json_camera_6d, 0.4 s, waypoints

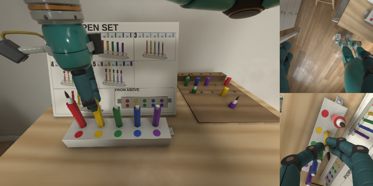R -107 20 229, 0 80 59, -45 -53 72, 6, tips 0 -13 145, 12 7 144, -12 15 147. L -410 -86 -121, 1 80 60, 91 -25 33, 126, tips 0 75 145, 12 -74 147, -12 -74 147. Base. Head -24 37. Camera 277, 0 -80 -60
{"right": {"position": [-0.107, 0.020, 0.229], "rotation": [-0.895, 0.267, -0.357, -0.446, -0.531, 0.721], "gripper": 0.006, "thumb": [0.000, -0.013, 0.145], "index": [0.012, 0.007, 0.144], "middle": [-0.012, 0.015, 0.147]}, "left": {"position": [-0.410, -0.086, -0.121], "rotation": [-0.412, -0.545, 0.730, 0.911, -0.251, 0.327], "gripper": 0.126, "thumb": [0.000, 0.075, 0.145], "index": [0.012, -0.074, 0.147], "middle": [-0.012, -0.074, 0.147]}, "base": [0.000, 0.000, 0.000], "head": [-0.420, 0.640]}

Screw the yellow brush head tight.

{"right": {"position": [-0.106, 0.019, 0.231], "rotation": [-0.896, 0.267, -0.355, -0.444, -0.531, 0.721], "gripper": 0.015, "thumb": [0.000, -0.018, 0.145], "index": [0.012, 0.012, 0.145], "middle": [-0.012, 0.020, 0.147]}, "left": {"position": [-0.410, -0.086, -0.120], "rotation": [-0.412, -0.545, 0.730, 0.911, -0.250, 0.327], "gripper": 0.126, "thumb": [0.000, 0.075, 0.145], "index": [0.012, -0.074, 0.147], "middle": [-0.012, -0.074, 0.147]}, "base": [0.000, 0.000, 0.000], "head": [-0.419, 0.639]}
